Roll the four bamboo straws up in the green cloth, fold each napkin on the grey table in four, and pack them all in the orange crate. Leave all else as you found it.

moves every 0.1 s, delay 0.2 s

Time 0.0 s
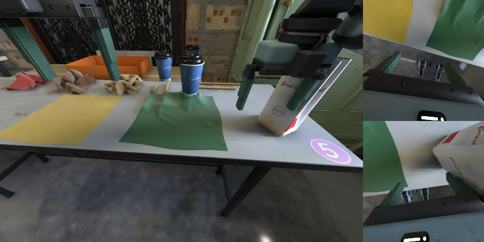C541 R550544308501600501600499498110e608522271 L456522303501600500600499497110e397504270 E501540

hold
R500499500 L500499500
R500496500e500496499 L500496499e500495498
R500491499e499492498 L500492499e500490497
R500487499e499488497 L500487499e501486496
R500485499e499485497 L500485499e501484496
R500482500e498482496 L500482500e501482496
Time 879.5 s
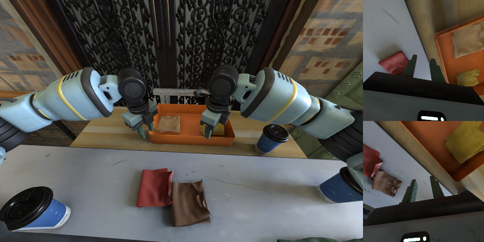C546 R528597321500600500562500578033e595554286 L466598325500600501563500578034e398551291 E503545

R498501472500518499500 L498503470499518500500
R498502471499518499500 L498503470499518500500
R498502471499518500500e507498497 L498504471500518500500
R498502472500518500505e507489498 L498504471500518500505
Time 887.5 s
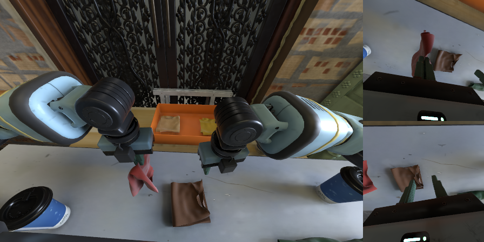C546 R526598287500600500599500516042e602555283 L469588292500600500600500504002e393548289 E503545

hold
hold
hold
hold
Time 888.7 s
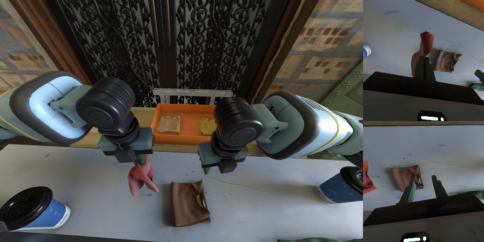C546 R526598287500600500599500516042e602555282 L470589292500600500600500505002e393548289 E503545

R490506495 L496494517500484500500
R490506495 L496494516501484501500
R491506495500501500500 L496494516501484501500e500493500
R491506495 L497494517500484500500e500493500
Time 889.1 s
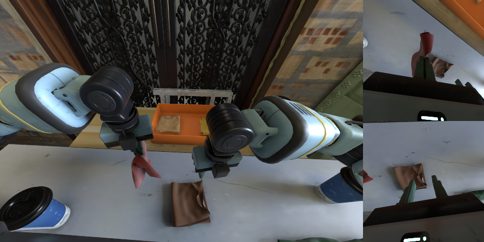C546 R522601285500600500599500515042e599556284 L468586299500600500596500529002e393547289 E503545

R490506495 L496495517500483499500e499495499
R490506496500501500500 L496495516500483500500
R490505496 L496494516501484500500
R490506495 L496494516501484500500
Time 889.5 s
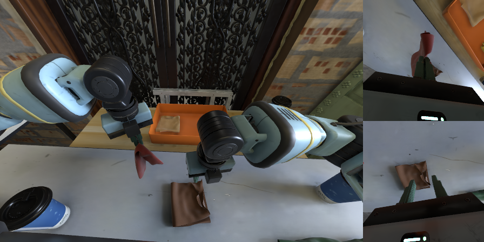C546 R517604283500600500599500515042e595558286 L466584306500600500586500551002e393544288 E503545

R490506495500501500500 L497494517500484500500
R489507495 L499496517500483500500
R486508494500501499500 L502499516500483500500
R485509494 L503500516501484500500
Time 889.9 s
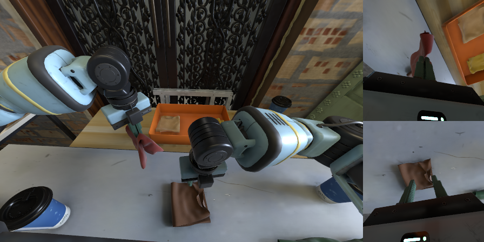C546 R514606281500600500599500513042e590560287 L465581312500600500573500568002e393543289 E503545

R485509494500500499500 L503499516501484500500
R486508494500501499500 L503499516500484500500
R485508494500501498500 L503499516500484500500
R485509494 L502499517501483500500
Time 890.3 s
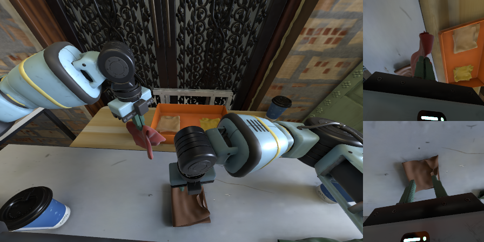C546 R507610278502600500599498512042e583562289 L466581320500600500551500586002e396543290 E503545

R485509494500500499500 L502499517501483500500e508496504
R486508495500501499500 L503499516500484500500e509494504
R486508494500501499500 L503499516500484500500
R485509494500501499500 L503499517501484500500
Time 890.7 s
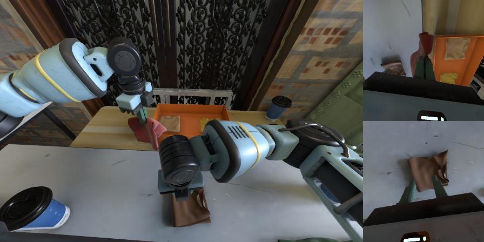C546 R501613276504600500599496511042e575564290 L467580326500600500531500595002e400542292 E503545

R486509494500501499500 L503500515501484500500
R491504497 L502499509500490500500
R497501499
L500500500
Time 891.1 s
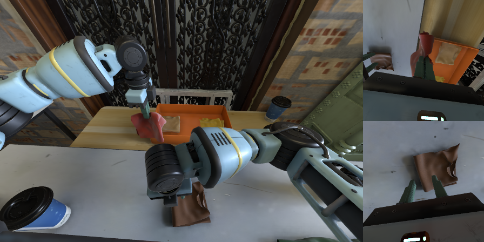C546 R494618274506600499599494509042e567567290 L469580334500600500506500600002e404541294 E503545

hold
hold
hold
hold
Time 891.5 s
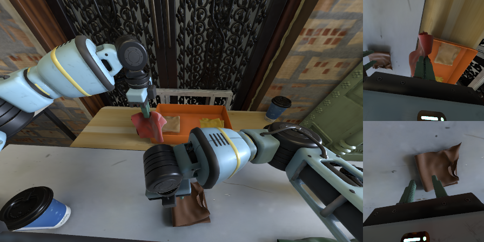C546 R494618274506600500599494509042e566567290 L469580334500600500505500600002e404541294 E503545

hold
hold
hold
hold
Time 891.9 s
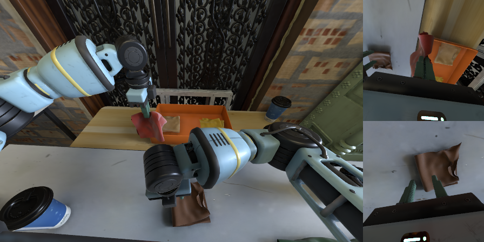C546 R494618274506600500599494509042e566567290 L469580334500600500505500600002e404541294 E503545

hold
hold
hold
hold
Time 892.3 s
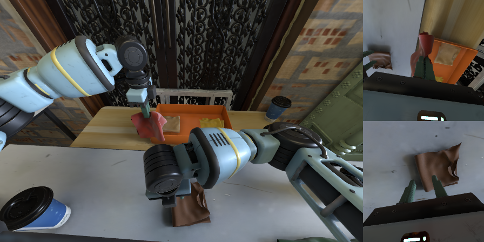C546 R494618274506600500599494509042e566567290 L469580334500600500505500600002e404541294 E503545

hold
hold
hold
R501509500
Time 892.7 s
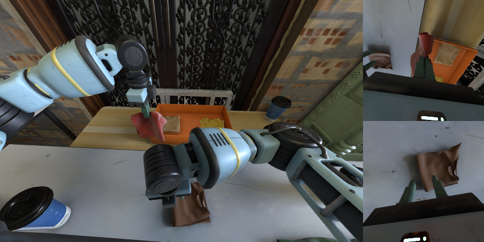C546 R494618274506600500599494509042e566567290 L469580334500600500505500600002e404541294 E503545

R501518500
R501522500500499500500
R501521500e500508498
R501521500e500508498
